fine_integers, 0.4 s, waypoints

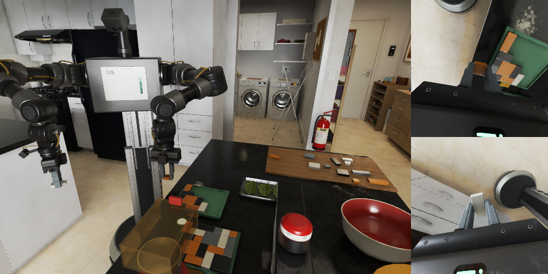R 519 -211 1013, 0 0 -100, -95 -31 0, 25. L 518 209 1012, 0 0 -100, 29 96 0, 25. Base. Camera 1335 278 1496, -93 10 -36, 11 99 0
51883,-21087,101280,-25413,18401,11,2479,51842,20863,101229,4635,31059,-34,2480,0,0,0

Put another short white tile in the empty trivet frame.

52011,-20885,101289,-25432,18411,3,2079,51876,21126,101163,4629,31051,-67,2079,1648,116,1386
